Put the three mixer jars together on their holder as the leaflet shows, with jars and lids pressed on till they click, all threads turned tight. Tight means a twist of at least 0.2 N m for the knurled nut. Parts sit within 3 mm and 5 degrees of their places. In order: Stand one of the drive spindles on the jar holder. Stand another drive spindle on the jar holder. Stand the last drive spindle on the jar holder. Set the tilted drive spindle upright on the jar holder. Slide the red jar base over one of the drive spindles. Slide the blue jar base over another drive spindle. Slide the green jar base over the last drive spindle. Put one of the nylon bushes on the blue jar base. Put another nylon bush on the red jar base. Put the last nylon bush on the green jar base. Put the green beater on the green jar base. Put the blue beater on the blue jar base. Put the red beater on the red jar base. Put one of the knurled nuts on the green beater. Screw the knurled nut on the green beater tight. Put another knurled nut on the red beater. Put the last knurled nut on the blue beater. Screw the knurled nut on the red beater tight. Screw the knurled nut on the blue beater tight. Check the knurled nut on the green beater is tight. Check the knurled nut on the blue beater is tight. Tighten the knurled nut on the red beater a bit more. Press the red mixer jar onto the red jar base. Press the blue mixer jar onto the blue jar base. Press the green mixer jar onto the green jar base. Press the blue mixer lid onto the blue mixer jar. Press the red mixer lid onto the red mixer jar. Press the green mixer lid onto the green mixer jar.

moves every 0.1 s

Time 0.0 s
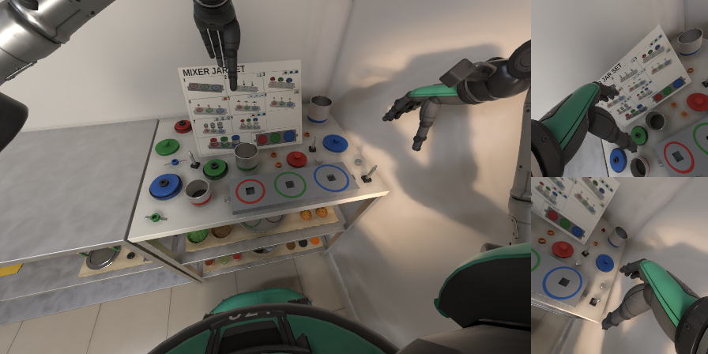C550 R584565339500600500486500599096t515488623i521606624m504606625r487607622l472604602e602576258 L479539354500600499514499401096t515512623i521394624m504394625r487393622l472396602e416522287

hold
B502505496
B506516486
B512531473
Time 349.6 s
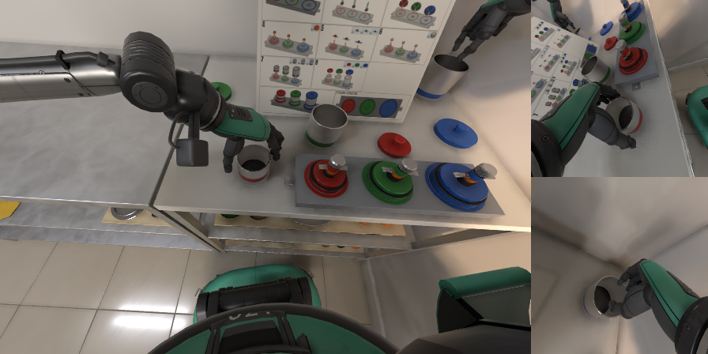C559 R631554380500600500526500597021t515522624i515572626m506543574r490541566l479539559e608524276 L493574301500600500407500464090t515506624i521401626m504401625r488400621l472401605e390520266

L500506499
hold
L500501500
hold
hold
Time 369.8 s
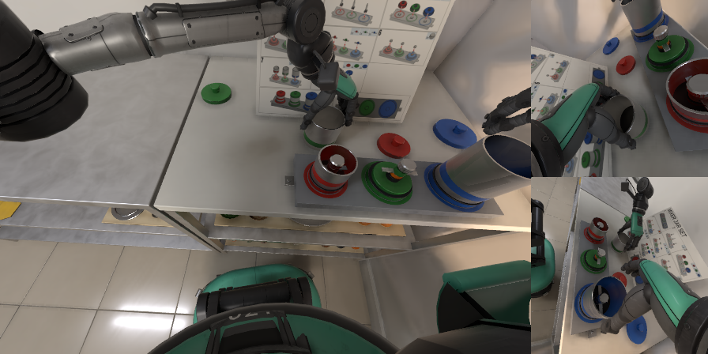C559 R602545290500600501416500554096t515483620i521611622m504611623r488612619l472609599e620525202 L536571328501600500402501483090t515507624i521398625m504407625r488406622l472404606e437522288

Lt502458500i499519504m500509500
Lt503446494i499527503m501516498
Lt502451494i499527503m501517498
Lt502452493i499526503m501519498r500501500l500501501
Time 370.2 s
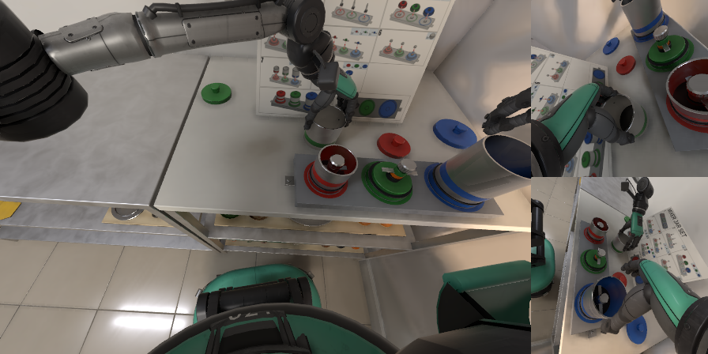C559 R602545290500600501416500554096t515483620i521611622m504611623r488612619l472609599e620525202 L536571328501600500402501483078t515498625i522403627m504407625r488406622l472405607e437522288

Li499524502
hold
hold
Ri501499500r500498501
Rt500502501i502498501m500498500r500478503l500492505
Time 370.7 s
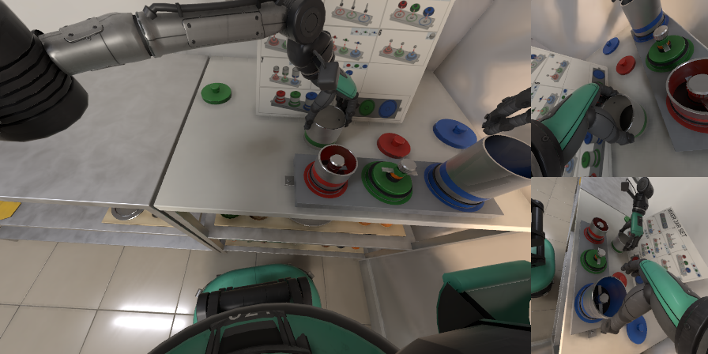C559 R602545290500600501416500554096t515483620i521610622m504611623r488611619l472609599e620525202 L536571327501600500402501483078t515498625i522404627m504407625r488407622l472406608e437522288

Rt500504502i502497502m501497501r500446490l503462508
Rt500505502i502496502m502496502r502434459l506435488
Rt500503502m502497502r502457450l506443459
Rr501485465l502472457
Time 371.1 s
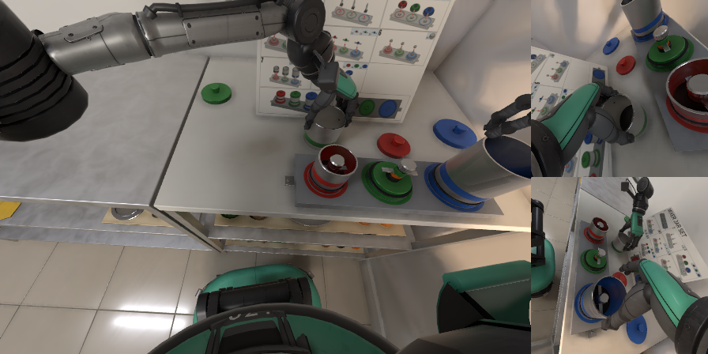C559 R602545290500600501416500554096t516487622i523606624m506608624r489545593l477553598e620525202 L536571327501600500402501483078t515498625i522404627m504407625r488407622l472406608e437522288

Rr501498488
Rr501500497l501500494
Rt500503501i500493501m500497500r501500495l501500496
Rt500508501i500487501m500491500 L500499500
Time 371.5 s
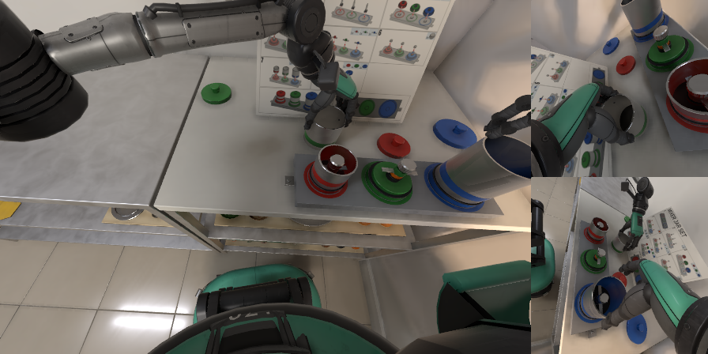C559 R602545290500600501416500554096t515488623i524603624m506606625r490540569l479539562e620525202 L536571327501600500402501483078t515498625i522404627m504407625r488407622l472406608e437522288

R500498501t500512501i500485501m500487500r500500497 L500496500
R502491503500502500500t499511500i500487500m500487500 L501484499
R505486507500506500500t499512500i500487500m500488500 L504470496
R511495517500514500500t500513500i500488500m500488500 L512461485
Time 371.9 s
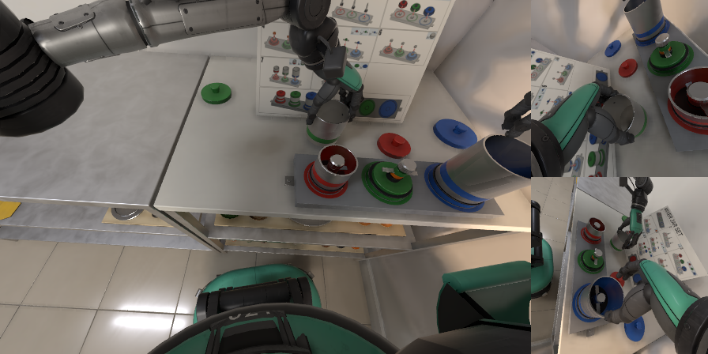C559 R603542292500600501418500557070t515502624i524585625m506590625r490540567l479539559e621524203 L537565327501600500402501482078t515498625i522404627m504407625r488407622l472406608e437519288

R518508528500521500500t500514500i500489500m500488500 L521459474
R524518536500525501500t500512500i500495500m500488500 L530462464500501501500e517473496
R526523540500528501500t500503500m500499500 L535467458500501501500e523472495
R527526542500529500500t501517497i499490498m500492498r500500498l500500499 L538469455e527473493
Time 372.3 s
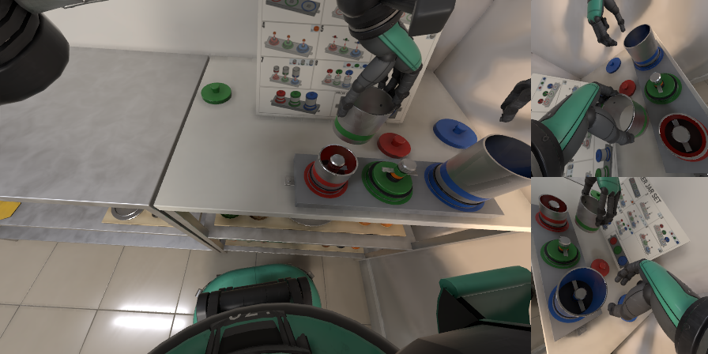C559 R612548306499600500442500581045t515516624i524575625m506577625r490540567l479539559e622522208 L548549313500600500401500483078t515498625i522404627m504407625r488407622l472406608e444508286

R527526542500529499500t500502500i500499500m500497500r500500499l500500501 L536469455e527468489
R527525542500529499500t500506500i500497500m500496500l500500501e505495522 L532473460500501500500e525470487
R527525541501529499500t500495501i501504501m500500501r500500501 L527482467e521476487
R526525540501527500500 L519499477e516490493
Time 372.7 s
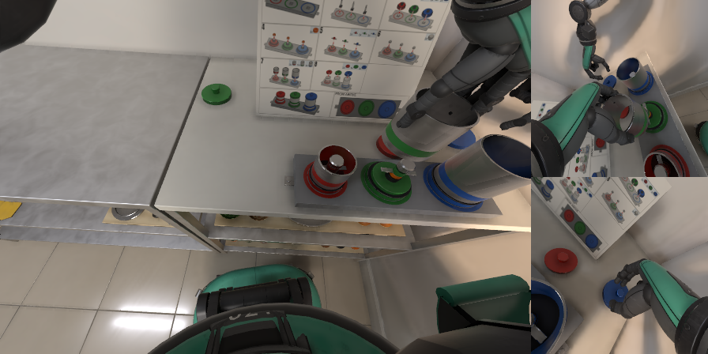C559 R624559323500600499480501598035t515523624i524571625m506573625r490540566l479539560e624520218 L562539296499600500401499484078t515498625i522404627m504407625r488407622l472406608e455497282

R523522538501524500500 L512510487e507498497
R516522527500516499500t500499500i500501500 L505515493e502502500
R509521515500509499500 L501513497
R504514506501504499500 L500508499t503453493i498522502
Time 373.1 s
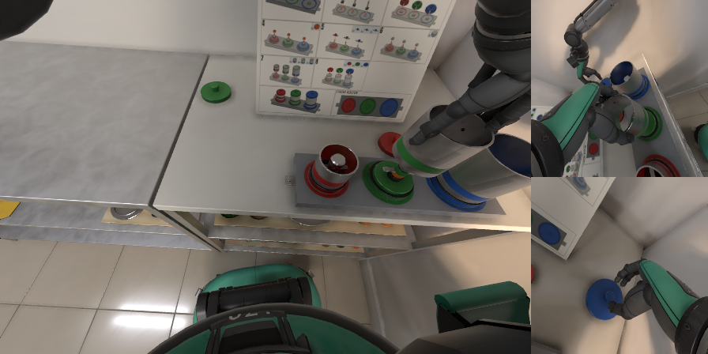C559 R631568334499600499504501600039t515520624i524574625m506574625r490540566l479539560e625520226 L565543292499600500401499484078t515498625i522404627m504407625r488407622l472406608e457496280

R501509501 L500506499
L500503500
hold
R500500500
